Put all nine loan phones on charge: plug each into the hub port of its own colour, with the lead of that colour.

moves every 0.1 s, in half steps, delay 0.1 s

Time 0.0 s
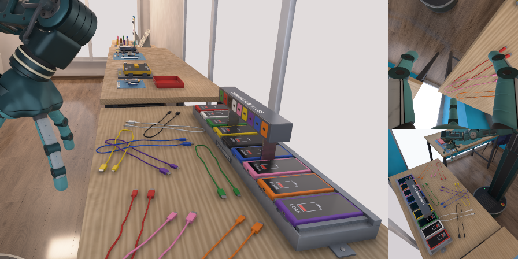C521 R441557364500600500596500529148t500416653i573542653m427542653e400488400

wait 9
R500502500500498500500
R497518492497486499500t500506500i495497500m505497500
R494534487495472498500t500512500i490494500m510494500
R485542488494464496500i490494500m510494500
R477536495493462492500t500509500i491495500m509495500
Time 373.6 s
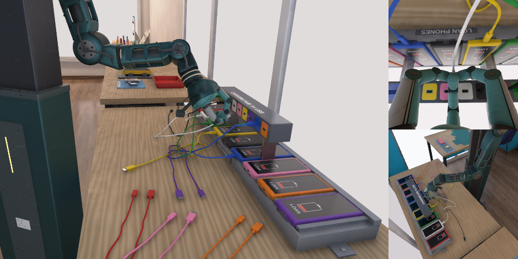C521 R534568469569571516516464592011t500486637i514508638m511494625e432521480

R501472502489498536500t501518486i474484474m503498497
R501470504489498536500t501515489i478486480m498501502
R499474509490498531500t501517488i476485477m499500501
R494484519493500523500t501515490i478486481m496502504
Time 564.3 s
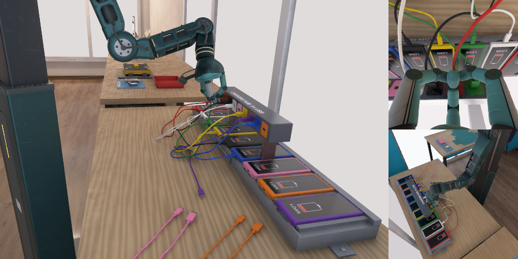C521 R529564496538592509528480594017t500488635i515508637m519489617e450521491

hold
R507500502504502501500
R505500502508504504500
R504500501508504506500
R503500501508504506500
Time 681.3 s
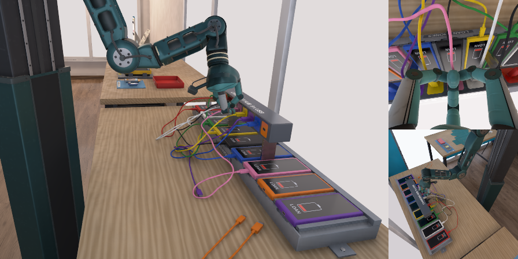C521 R538563465540590518530469590018t500488636i515508637m519489617e458525466

R523498505
R525498506501500496500
R525498506
R525498506
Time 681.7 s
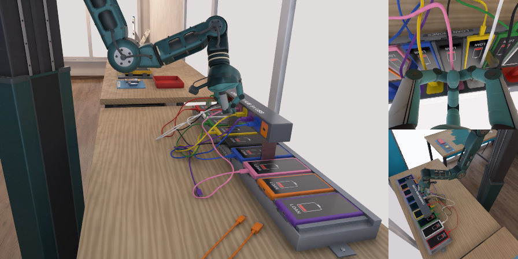C521 R539563466541590518529468590018t500488636i515508637m519489617e458524467

hold
hold
hold
R525498506501500496500
R528496507502500493500
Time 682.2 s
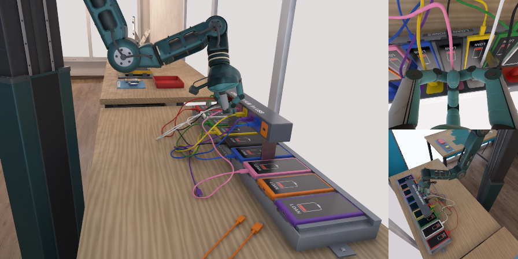C521 R539562466541589518529468590018t500488636i515508637m519489617e458524467

R530496507
R530496508502500493500
hold
hold
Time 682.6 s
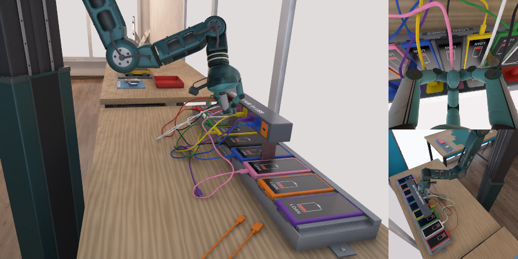C521 R539562466543588519528467590018t500488636i515508637m519489617e458525466

R521496505t500523480i468482467m499500501
R514496504502502493500t500517486i473485476m492504507
R510496503499502490500t500506495i487492491m478512516
R508494504495502487500t500497500i498499498m471517518
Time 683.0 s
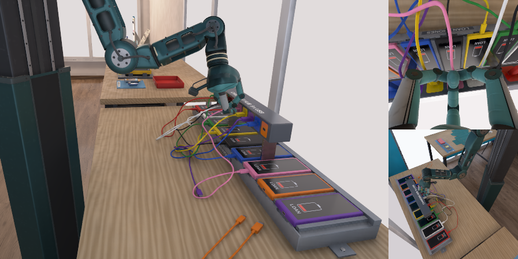C521 R539562466545587519527466590014t500488636i515509638m514492621e455525466

R503494503491502486500t500496500i499499499m473516515
R501494502489502487500i499499498m471517514
R503498503i498499497m471517513
Rm472516512
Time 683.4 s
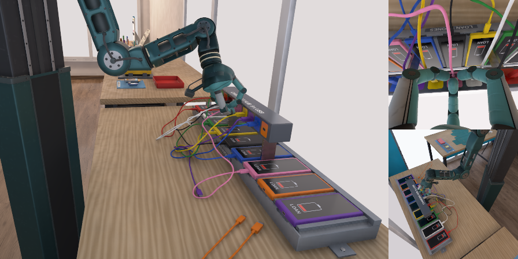C521 R538560466553584513525469592014t500483637i515509637m491505632e450527467

Ri498499498m479512508
Rm482510509
R511504502500500500500t500501500m491505505
R503494501499500496500i499500500m499501501
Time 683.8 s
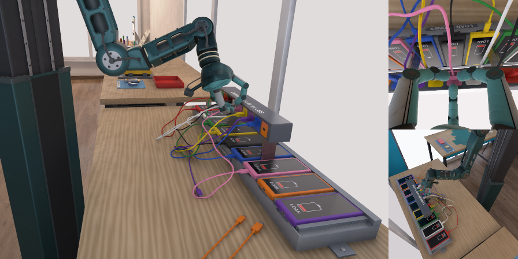C521 R537560465553583513525469592019t500484636i514508636m483510633e450527467

R490480495496498495500t500499500i501501500m502499499
R470466481497496497500t500498500i502501501m503498498
R457460462498494501500t500496500i503502501m501499500
R464468432498488505500i502501500m500500502
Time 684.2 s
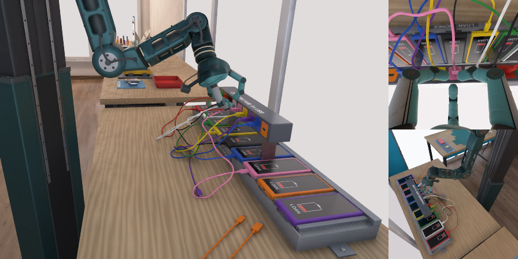C521 R533554462555582513522470593021t500482637i516509637m483510633e445528466

R480480405496480508500
R494490392497476510500m500500502
R499492388495476510500
R497492389493476511500
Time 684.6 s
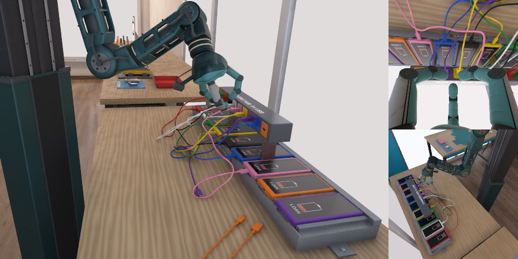C521 R530551441547586519509473596023t500480637i517510636m483510636e447528460

R496492391493476511500t500501500
R497494393494476508500
R497500395494476506500
R504508401494476506500
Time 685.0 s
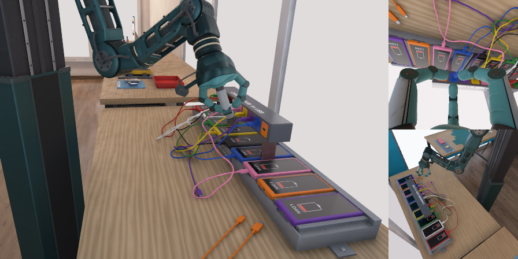C521 R529550418538589524493477597023t500481637i517510636m483510636e454524450

R510516412494478506500
R512524424493480505500
R512528432495482504500
R512530438497484503500
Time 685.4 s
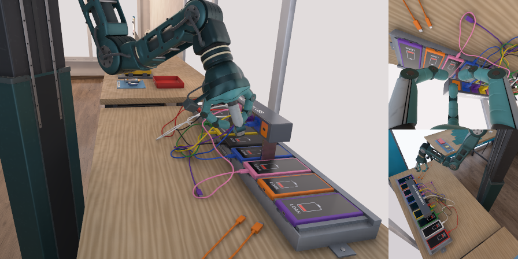C521 R531555402530592526479479596023t500481637i517510636m483510636e460520441

R515530440497484503500
R515530440494484502500
R515530440494484502500
R512526449496486501500
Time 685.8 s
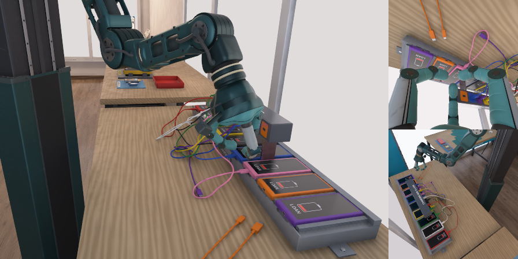C521 R534561389525593527468481593023t500481637i517510636m483510636e465515432

R510520461498490501500
R505512479
R502504493498498501500
hold
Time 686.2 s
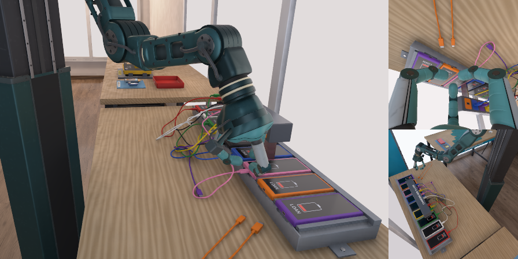C521 R535564383523593528464481591023t500481637i517510636m483510636e467511428

hold
hold
hold
R500504500
R500514500e498516501
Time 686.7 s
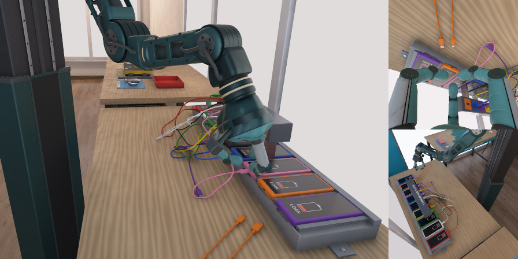C521 R535564384523593528464482591023t500481637i517510636m483510636e467512428

R498530501e498534501
R500546500e498546501
R500556500e498546501
R500554500e498544501
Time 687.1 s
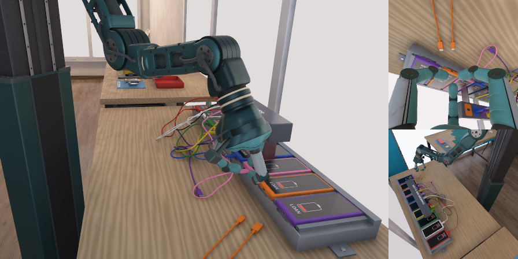C521 R535572384523593528464482591023t500481637i517510636m483510636e467520429

R500544500e498542501
R500540500e500542500
R500540500e500544500
R500542500e500544500
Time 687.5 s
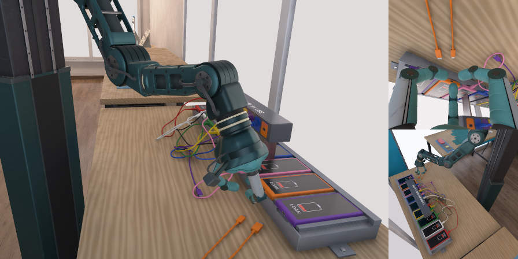C521 R535582384523593528464482591023t500481637i517510636m483510636e467529429

R502536499e500544500
R502524499e500536500
R500508500
hold
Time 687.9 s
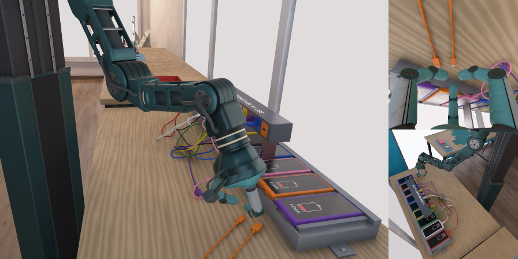C521 R535588384523593527464482591023t500481637i517510636m483510636e467536428

hold
hold
hold
R503508501500514500500t500498500i502501500m499501500
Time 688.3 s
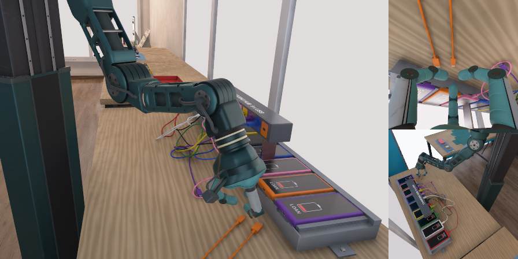C521 R535588384523593528464482591023t500481637i517510636m483510636e467535428

R505516502500528500500
R506524506500542500500
R509526507499548498500
R507528508500544500500
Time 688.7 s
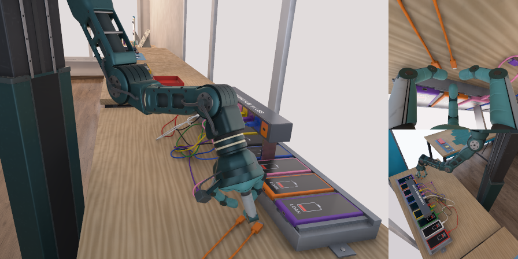C521 R536592384530593521489482598026t500479637i519511636m482510636e467537432

R506526504500534500500
R503524501500518500500
R500522500
R497514503500496500500
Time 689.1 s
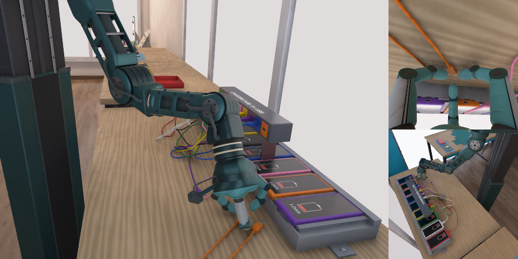C521 R537597385533593516504482598026t500479637i519511636m482511636e467538434

R492504507498492501500
R486502509500484500500
R484500510500476500500
R488494502500472500500
